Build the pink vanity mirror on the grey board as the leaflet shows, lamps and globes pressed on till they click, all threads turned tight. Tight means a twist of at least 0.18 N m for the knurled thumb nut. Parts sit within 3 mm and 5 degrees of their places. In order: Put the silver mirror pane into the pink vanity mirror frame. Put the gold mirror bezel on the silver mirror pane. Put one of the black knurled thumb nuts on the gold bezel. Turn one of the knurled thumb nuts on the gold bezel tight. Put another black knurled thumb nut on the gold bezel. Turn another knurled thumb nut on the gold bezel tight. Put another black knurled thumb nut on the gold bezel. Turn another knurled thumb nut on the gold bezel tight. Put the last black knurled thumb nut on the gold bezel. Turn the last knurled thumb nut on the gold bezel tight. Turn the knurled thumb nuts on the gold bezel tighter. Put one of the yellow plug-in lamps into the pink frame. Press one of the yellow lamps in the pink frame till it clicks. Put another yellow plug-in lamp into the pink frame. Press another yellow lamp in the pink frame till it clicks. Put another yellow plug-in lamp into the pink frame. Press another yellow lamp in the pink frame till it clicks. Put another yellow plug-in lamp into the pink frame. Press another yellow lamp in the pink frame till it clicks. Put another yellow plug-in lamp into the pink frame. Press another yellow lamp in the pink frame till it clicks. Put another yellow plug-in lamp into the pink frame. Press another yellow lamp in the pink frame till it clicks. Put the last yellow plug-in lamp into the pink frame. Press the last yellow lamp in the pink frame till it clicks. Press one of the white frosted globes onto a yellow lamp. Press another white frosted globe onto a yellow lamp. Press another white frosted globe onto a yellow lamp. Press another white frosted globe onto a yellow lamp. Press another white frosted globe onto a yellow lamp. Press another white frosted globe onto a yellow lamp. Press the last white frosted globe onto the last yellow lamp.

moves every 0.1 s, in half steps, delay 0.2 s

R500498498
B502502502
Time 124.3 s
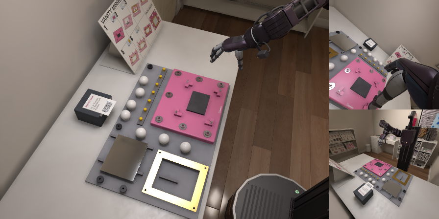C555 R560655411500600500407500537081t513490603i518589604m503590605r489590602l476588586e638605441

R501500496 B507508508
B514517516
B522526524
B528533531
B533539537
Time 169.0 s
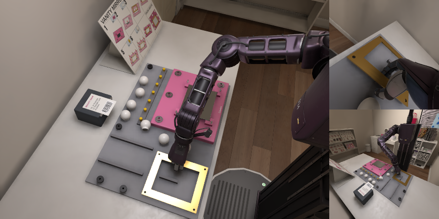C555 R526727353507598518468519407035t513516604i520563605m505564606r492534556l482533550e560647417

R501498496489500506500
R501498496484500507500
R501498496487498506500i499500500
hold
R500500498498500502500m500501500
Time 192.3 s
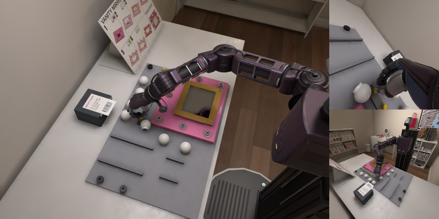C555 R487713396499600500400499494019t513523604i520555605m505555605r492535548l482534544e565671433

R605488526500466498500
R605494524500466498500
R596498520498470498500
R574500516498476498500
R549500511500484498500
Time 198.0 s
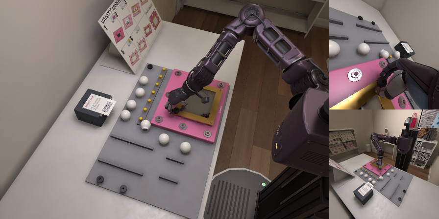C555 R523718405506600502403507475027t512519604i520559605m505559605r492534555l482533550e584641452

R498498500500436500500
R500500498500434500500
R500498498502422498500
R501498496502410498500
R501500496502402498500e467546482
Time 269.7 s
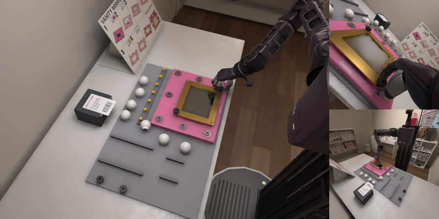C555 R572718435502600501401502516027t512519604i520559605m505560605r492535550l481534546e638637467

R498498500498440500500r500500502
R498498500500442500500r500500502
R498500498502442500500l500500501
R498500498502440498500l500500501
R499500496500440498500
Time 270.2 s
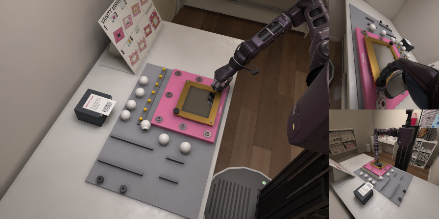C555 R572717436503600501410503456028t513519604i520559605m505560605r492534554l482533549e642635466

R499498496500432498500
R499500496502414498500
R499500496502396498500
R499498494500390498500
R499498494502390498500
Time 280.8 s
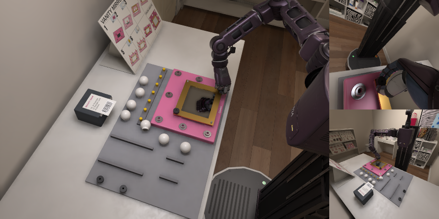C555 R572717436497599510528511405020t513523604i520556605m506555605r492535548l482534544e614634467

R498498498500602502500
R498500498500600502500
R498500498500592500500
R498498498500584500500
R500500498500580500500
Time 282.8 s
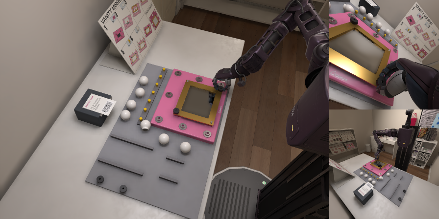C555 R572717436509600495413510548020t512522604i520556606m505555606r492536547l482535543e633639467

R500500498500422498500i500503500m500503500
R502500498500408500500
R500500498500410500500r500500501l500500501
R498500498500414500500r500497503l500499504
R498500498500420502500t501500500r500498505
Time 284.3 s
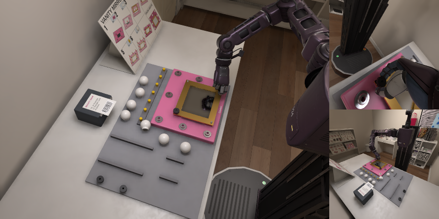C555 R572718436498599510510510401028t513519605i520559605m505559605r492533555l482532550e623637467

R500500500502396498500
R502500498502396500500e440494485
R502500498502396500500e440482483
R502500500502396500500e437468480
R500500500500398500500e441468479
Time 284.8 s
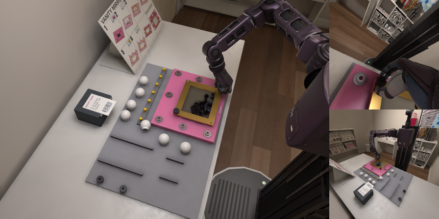C555 R572718435490599505586511450028t513519605i520559605m505559605r492533555l482532550e606637465

R500498500500416498500
R500498498502454498500
hold
hold
Rt500505500i500494500m500494500
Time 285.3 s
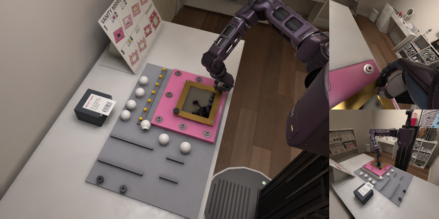C555 R572718436490600499598510515028t513519605i520559605m505559605r492533555l482532550e594631460

hold
Rt500505500i500494500m500494500
Rt500501499i499498499m500498499
Rt500505498i499496498m500497498r500500499
Rt501510497i499494498m500495497r500500498l500500498
Rt501513497i499493498m499493497r500500497l501500498
Re495484495
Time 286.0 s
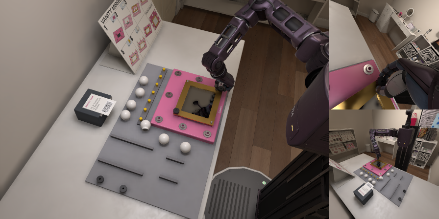C555 R572718436490600499598510514021t513522604i520556605m506556605r492533555l482532550e594631460

Rt501511497r500500498l501500498e494484497
R500496498r500500498
Rr500500498l500500498
R500498498r500500498l500500498
R500498498500520500500
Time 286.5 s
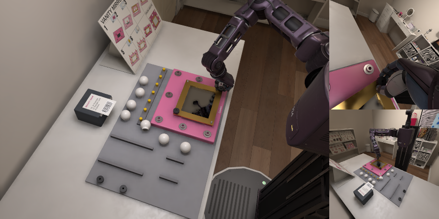C555 R572718436490599499598510514019t513524604i521555605m505555605r492533552l483532547e593630460

R501498496500558502500r500500498l500501498e522504510
R501498496500590502500
R499498496500602500500e543508520
R499498496500604500500r499501499l500501499
R499498496500604500500
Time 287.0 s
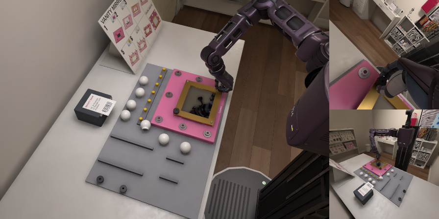C555 R572718436490599503594511468019t512524604i521555605m505555605r492533549l482533544e597631462

R499498496500604500500
R498498498500602500500e580522517
R498498498500604502500t500511497m501495498r500501499l500501499
R498498498500602502500
R498498498500604500500
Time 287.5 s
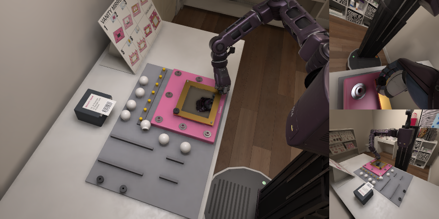C555 R572718436497599510529510405019t513523604i521555605m505554605r491534548l482534543e613634466

R498498498500602500500
R498498498500598500500
R498498498500592500500m499495499r500501500
R498498498500586500500
R500500498500582500500
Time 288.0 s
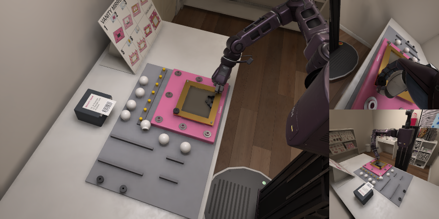C555 R572718436506599509442511420019t512523604i521555605m506555605r492535547l482535543e632636468

R500500500500578500500
R500500500500578500500
R500500500500582500500
R498498500500588500500t503511497m500494498
R498498500502594500500
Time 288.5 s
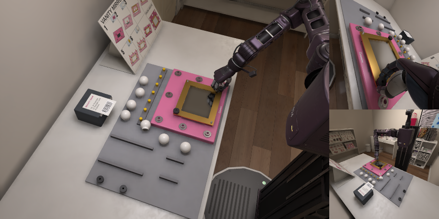C555 R572718436511599502403511479019t511523604i521555605m505555605r492536547l482535543e640637467

R498500500502596500500
R498498500502570500500
R498498498502532500500
hold
hold
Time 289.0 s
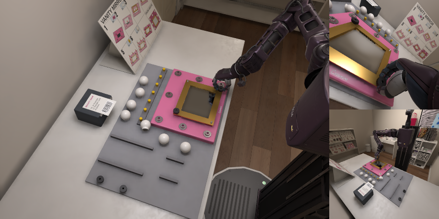C555 R572718436509599495413510548019t512523604i520554605m505555605r492536547l482535543e634640467

Rt503510498i499495499m500496499
Rt501504499i499498499m500498499
Rt500499500i500501500m500501500
R500498498500492500500t500497500i500503500m500503500
R500500498498458500500t500497500i500504500m500504500
R500500498498420498500i500503500
R500500498500406500500t500499500m500502500r500499501l500499501
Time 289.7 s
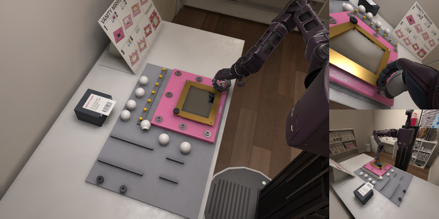C555 R572718436509600495412510547023t511521604i520556605m505556606r492536547l482535543e633640467

R500498498500408500500t501500500i500501500r500499504
R500500498500414500500r500499503l500498504
R498500500500420502500r500499506
R498500498500422502500
R499498496500420500500l501500504
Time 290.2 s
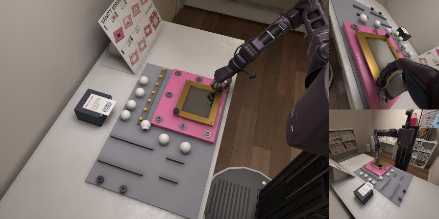C555 R572718436511599503404511474027t512519604i520559605m505559606r492535550l482534544e641637466

R499498496500416500500r500500502
R499498496498408500500
R501500496498400500500l500500501
R501500496500396500500
R501500496500394500500
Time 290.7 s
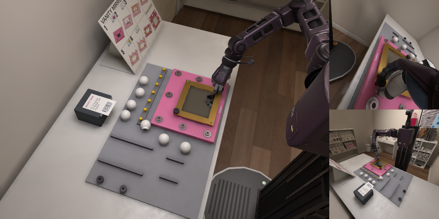C555 R572718436506599509449511415028t512519604i520559605m505559606r492534555l482533549e633637467

R500500498500396500500e430502495
R500500498500396500500
R502498498502396500500
R502500498502394500500e433490488
R500500498502396500500e428472485
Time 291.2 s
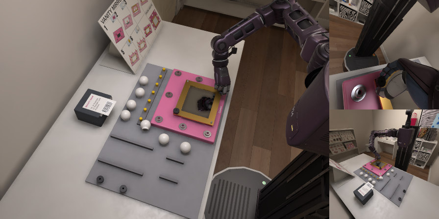C555 R572718436495600509539510409027t512519604i520559605m505559606r492534555l482533550e616639467

R500500500502394498500e426464480
R502498500502396498500e439468480
R502498500502394500500e443468479
R502498500502420500500
R500498498500460500500
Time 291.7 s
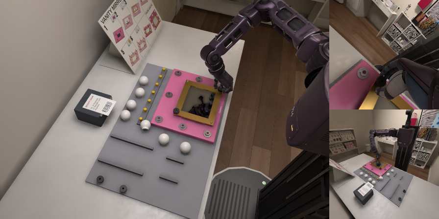C555 R572718435490599501598510480027t512519604i520559605m505559606r492534555l482533550e599633462

hold
hold
R500500498502500500500t500504500i500496500m500494499
hold
Rt500504500i500496500m500495500
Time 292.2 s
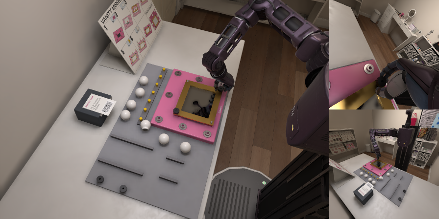C555 R572718436490599497598511517027t512519604i520559605m505559606r492534555l482533550e594630460

Rt500504500i499500500m500501500
Rt501503499i499498499m500498499
Rt501507498i499496499m500496498r500500498l500500499
Rm500495498l500500498
Rr500500497l501500498
R500498498l501500498
Rr500500498l501500498
Rr500500498l500500498
hold
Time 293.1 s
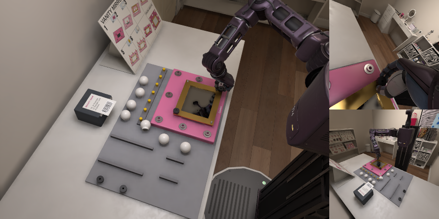C555 R572718436490599498598511517020t513523604i520556605m505556605r492534552l483533547e594631460

R500498498500524500500t500506499r500500498l500500498
R500498498500564500500e519502510
R500500498500594500500
R499500496500604500500r500501498l500501499
R499498496500606500500e551506520
R499498496500604500500
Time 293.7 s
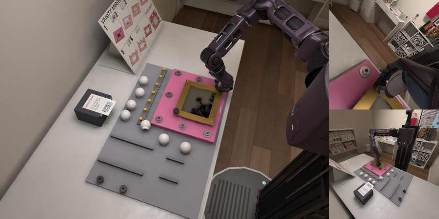C555 R572718436490599501599510487020t512523604i520556605m505556605r492534550l482533545e597631462

R499500496500604500500
R498500498500604502500
R498498498500604502500t501507498r499501499l500501499
R498498498500604500500e584514509
R498500498500604500500
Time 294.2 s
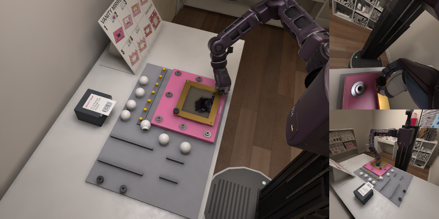C555 R572718436496599510537511408020t512523604i520556605m505555605r492534548l482534544e613634466

R498500498500604500500
R498498498500600500500
R498498498500594500500t501509498i499496499r500501500
R498500498500586502500t501511497m500496499
R500500498500582500500i499495499
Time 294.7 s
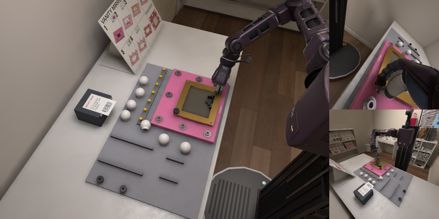C555 R572718436506599509447511416020t512523604i520556605m505555605r491535547l482535543e632636468

R500500498500578500500t502512497m500495499
R498500498500578500500
R500500500500582500500
R500500500500588500500
R498500500502596500500
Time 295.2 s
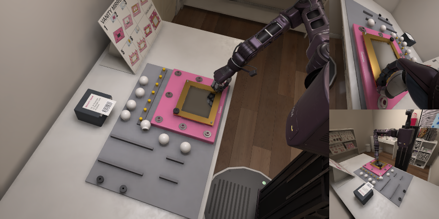C555 R572718436510599503404511474019t511523604i520555605m505555605r491536547l482535543e640637467

R498500500502598500500e459522503
R498498500502570500500
R498500500500532500500
hold
hold
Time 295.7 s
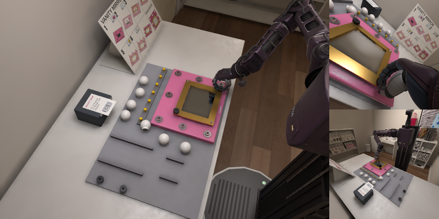C555 R572718436508600495413510549019t511523604i520555605m505555605r491536547l482535543e634640467

R498498498t504510498
Rt501504499i500498499m500498499
Rt500499500i500501500m500501500
R500500498500494498500t500497500i500503500m500503500
R500500498500456498500t500496500i500505500m500505500
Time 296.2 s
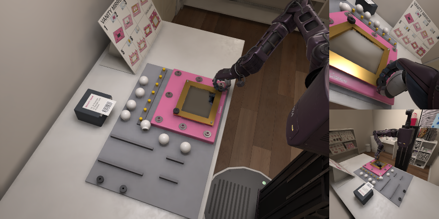C555 R572718436508599494415510551020t511523604i520555605m505555605r491536547l482535543e633641467

R500500498500418498500
R500500498500404500500t500498500m500503500r500500501l500500501
R500500498500408500500t501499500
R498500500500414502500r500498505l500498504
R498500500500420502500r500499503l500499503
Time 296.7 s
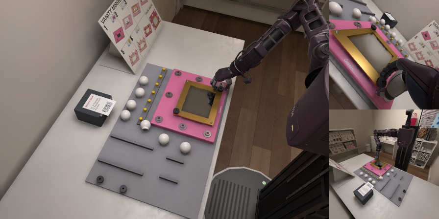C555 R572718436511599498402511515029t511518604i520560605m505560605r491536547l482535543e639638467

R498500500500422500500t501500500l501498503
R498500498500420500500r500499503l501499503
R499500496500416500500l501499503
R499498496500410500500r500499503l500500501
R501498496500402500500l500500501
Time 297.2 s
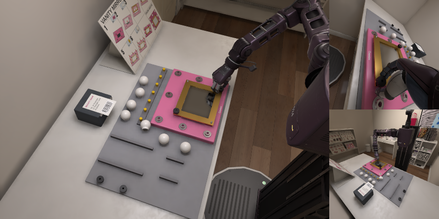C555 R572718436509599507423511438030t512518604i520560605m505561605r491534552l482533547e638637467

R501500496498396500500r500500502e435502502
R500500498494392499500r500500501
R500500500492390499500
R502500498490392498500
R500500498491390496500e417498487
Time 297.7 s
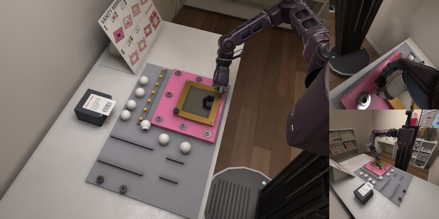C555 R572718436500600509501509400030t512518604i520560605m505561605r492533555l482532550e623638467

R500502498493392493500e402474480
R498500502497404493500e407472475
R500498502501444496500
hold
hold
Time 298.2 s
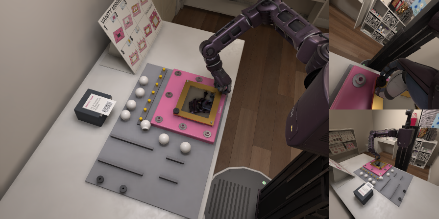C555 R571718436499600499582500443030t512518604i520560605m505561605r492533555l482532550e602636463

R502500498500500500500
hold
hold
Rt500502500m500499500
R500498498t501511498i499495499m500495498r500500499
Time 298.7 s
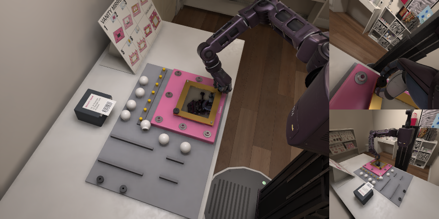C555 R572718436500600499587500450030t512518604i520560605m505561605r492533555l482532550e600636463

Rt500504500i500496500m500495500r500501500
Rt500503500m500496500
Rt500499500i500501500m500501500r500500501
Rt502515496i499494499m500495498r500500499l500501499
R498500498t503527489i498488496m500489495r500500497l501500498
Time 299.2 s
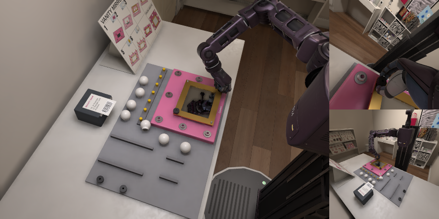C555 R572718436500600500587500450022t513523604i520558605m505557605r492534555l482532550e600636463

Rt504532485i498484494m500485493
R501498496500512500500t503529486l501500498
R503498496500552500500t504530485i498482494m499484493r500500498l501500498
R503498496500590500500r500500498e556502518
R503498496500606500500i497483495r500500498l500500498
R503498496500610500500t504531485i496484495m500485494r500500498l500500498
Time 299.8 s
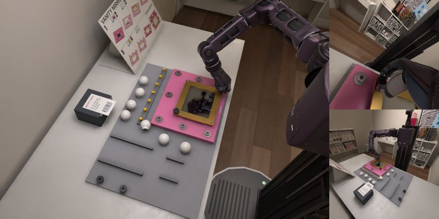C555 R571718436500600500578500437017t513526603i521556604m506556604r492534552l483533547e603636464

R503498494500610500500
R501498494500610500500t506532484r500500498l500501498
R501500496500608500500
R499500496500604502500
R499498496500588502500t510532484r500501499l500501499
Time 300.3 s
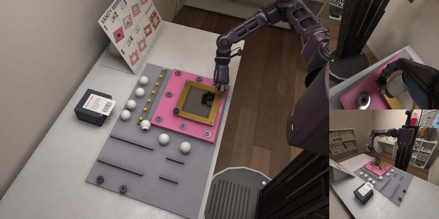C555 R572718436501600500490500400017t509525604i520555605m506556604r492534549l482533544e624637468

R499498496500574502500
R496500497500564500500
R497500495500560500500
R499500496500556500500t511532484m499484493r499501499l500501500
R499500496500554500500
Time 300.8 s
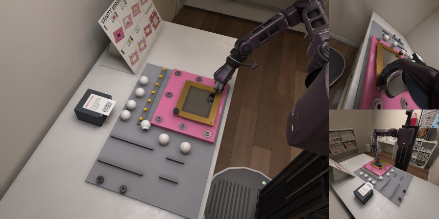C555 R572718436500600500424500436017t509526603i520554605m506556605r492535548l482535543e640636466

R497500495500550500500t512532483
R497500495502546500500
R496500497502542500500
R496498497500540500500t513533483r500501500
R496498497500540500500
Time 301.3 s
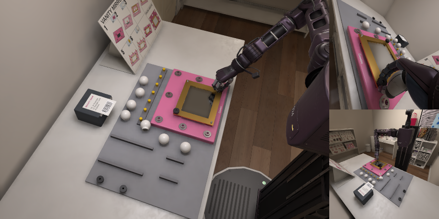C555 R572718435500600500403500477017t508525603i520554605m506556605r491536547l482535543e644636466

R496500497502540500500
R496498497502540500500t514533482m499483492
R496498497502540498500
R496500497502532498500
hold
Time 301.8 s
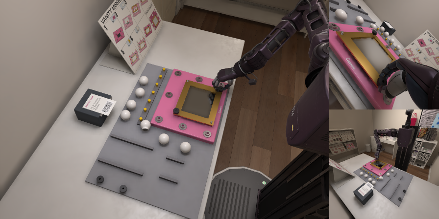C555 R572718435499600499401499512017t509525603i520554605m506556605r491536547l482536543e642638466

R496498497502506500500
Rt514533482
hold
R496498497500506498500
R497498495500516498500
